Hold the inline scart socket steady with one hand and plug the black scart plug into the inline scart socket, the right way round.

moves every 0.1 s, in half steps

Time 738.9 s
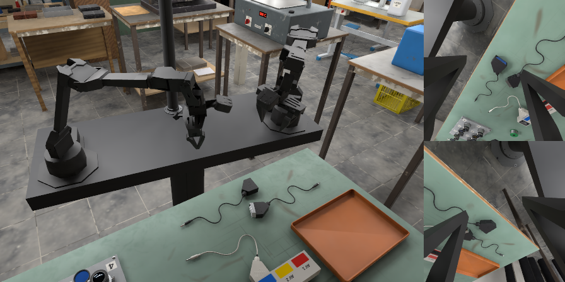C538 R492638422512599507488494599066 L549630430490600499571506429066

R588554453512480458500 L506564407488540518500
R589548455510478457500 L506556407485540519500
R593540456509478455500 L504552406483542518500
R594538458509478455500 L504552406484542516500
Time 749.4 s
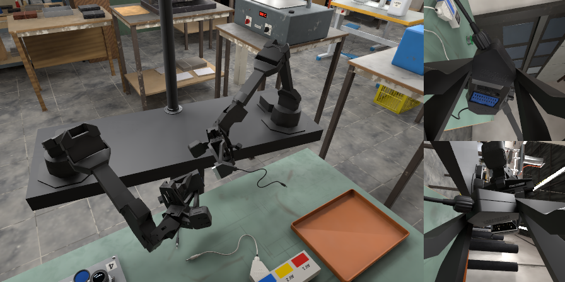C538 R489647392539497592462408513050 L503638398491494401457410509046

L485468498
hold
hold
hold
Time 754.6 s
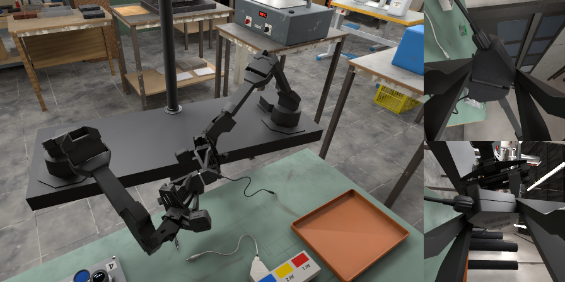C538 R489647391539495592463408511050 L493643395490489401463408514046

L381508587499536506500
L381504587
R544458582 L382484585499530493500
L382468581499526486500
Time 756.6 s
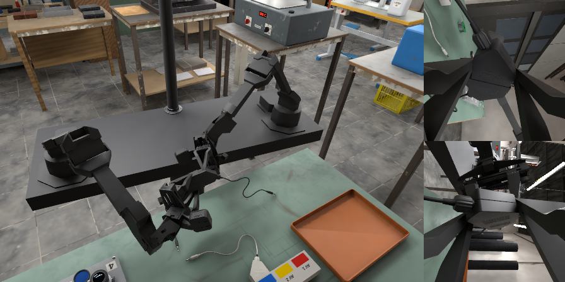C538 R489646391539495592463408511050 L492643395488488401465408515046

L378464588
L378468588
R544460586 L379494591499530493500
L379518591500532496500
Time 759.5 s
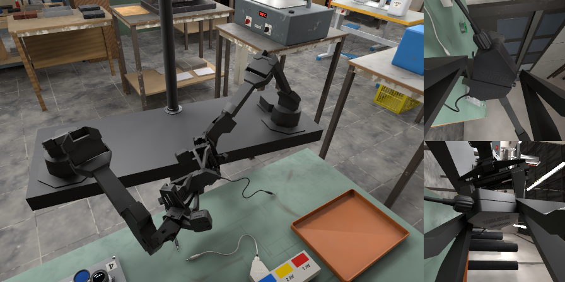C538 R490647391539495592463408510050 L492644395488489401463408515064

L504460530494500506500
R504480502495500493500 L515450556493500508500
R518488505482500490500 L537438569
R534500509466502488500 L558424564
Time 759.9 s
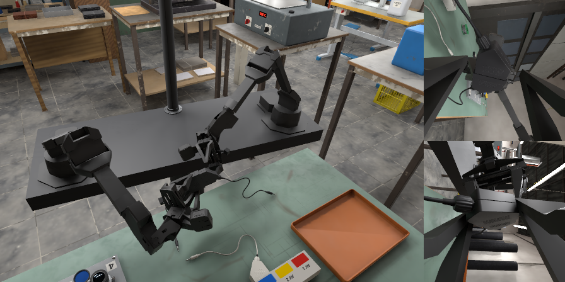C538 R490647391539498592461409514050 L495643403488489401464408515064

R547508514453502486500 L588420548
R552512517449502485500 L608416537493500505500
R551500515447502484500 L619414529
R549486511446502482500 L623416525
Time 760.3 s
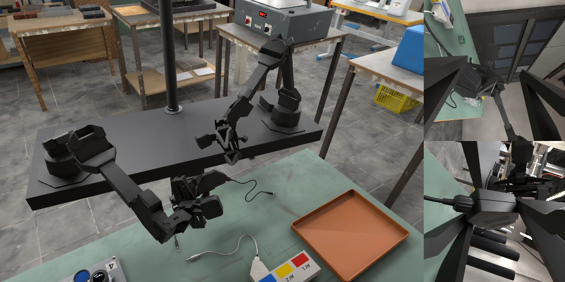C538 R498652394540520590457418537050 L511635409488488401465408515064

R548482508446504482500 L618422526495500504500
R551482507445504479500 L610428529
R552482508443504480500 L580442524496502503500
R553478511443502480500
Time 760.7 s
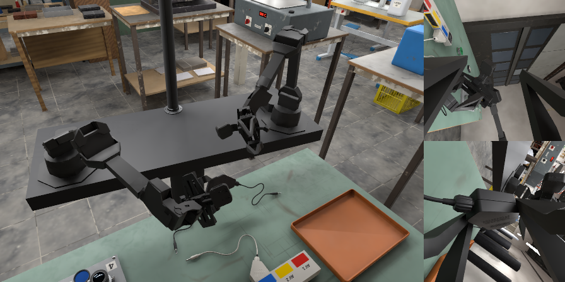C538 R505658395543540581454433558050 L527628412489488401465408515064

R553478511443502480500
R551478510444502481500
R551476507444504481500 L502474505
R552478506446504482500
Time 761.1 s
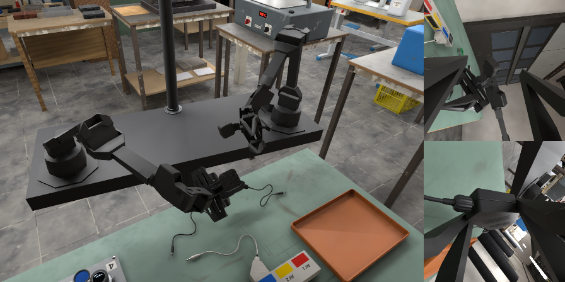C538 R512662397546557569451451573050 L528628412488489401464408515064

R552478506446504482500
R553478507444504481500
R554478509445502479500
R553480511447502480500
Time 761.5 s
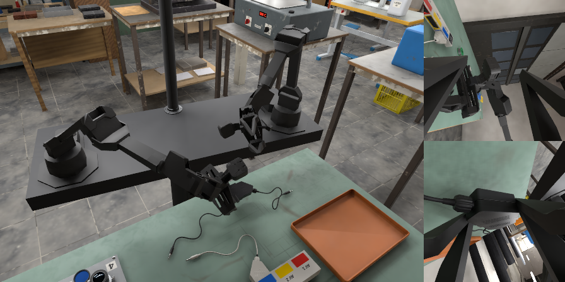C538 R520668398550572548450479584050 L528628412488489401464408515064

R544506511458502486500
R532528508468502492500
R520530504
R512524500
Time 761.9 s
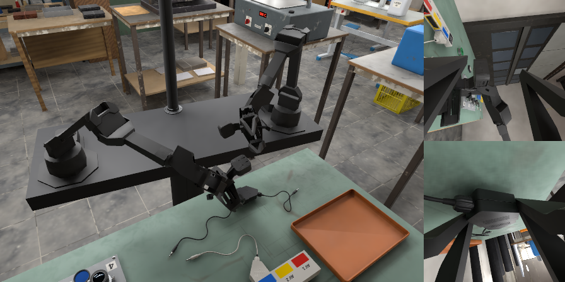C538 R524674400553577536450494586050 L528628412488489401464408515064

R508514498
hold
hold
hold
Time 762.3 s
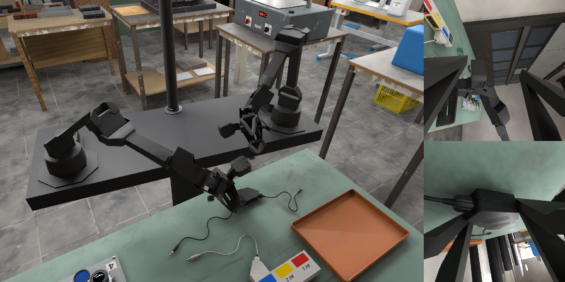C538 R525676400554577534450496587050 L528628412488489401464408515064

hold
R500502500500502500516
hold
R500502500
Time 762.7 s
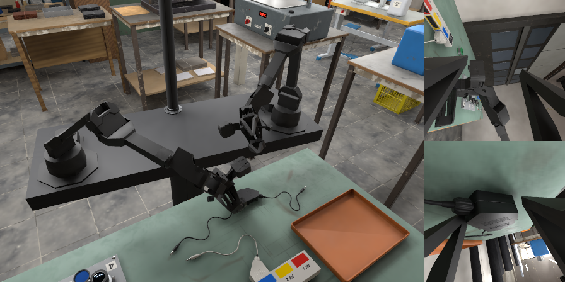C538 R525676400554577534450496587065 L528628412488489401464408515064

hold
R499494497
R487458491497500496500
R470414479497500494500
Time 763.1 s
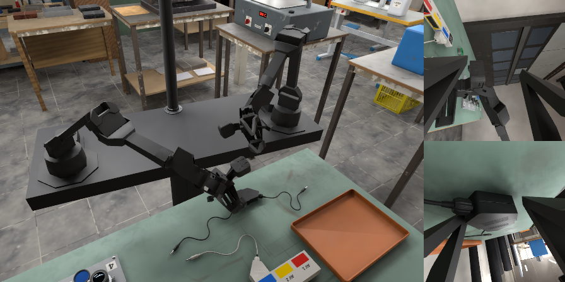C538 R524676400553577535449496586066 L528628412488489401464408515064

R453380474
R445352472496504491500
R440344485
R438356505
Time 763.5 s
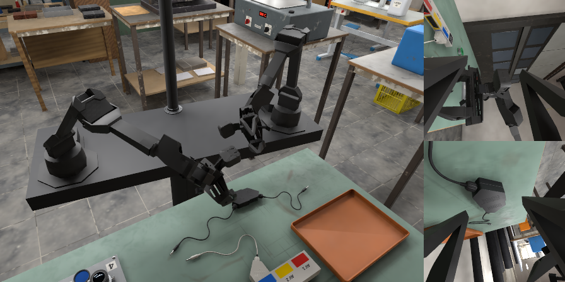C538 R515662397554577534451496587066 L528628412488489401464408515064

R453384515497500494500
hold
hold
hold
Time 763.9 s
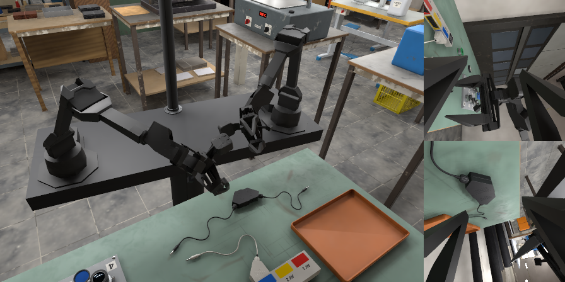C538 R511655398554577534451496587066 L528628412488489401464408515064

hold
R498456499
hold
hold
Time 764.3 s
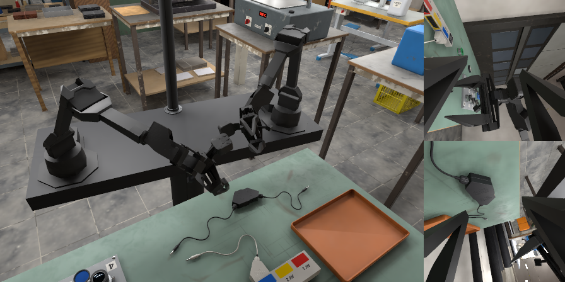C538 R510655398553577534451496587066 L528628412488489401464408515064

hold
hold
hold
hold
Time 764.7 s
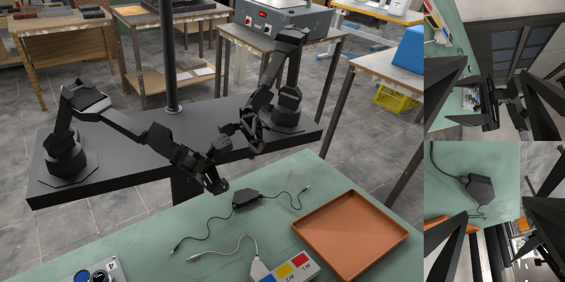C538 R510655398553577534451496587066 L528628412488489401464408515064

done
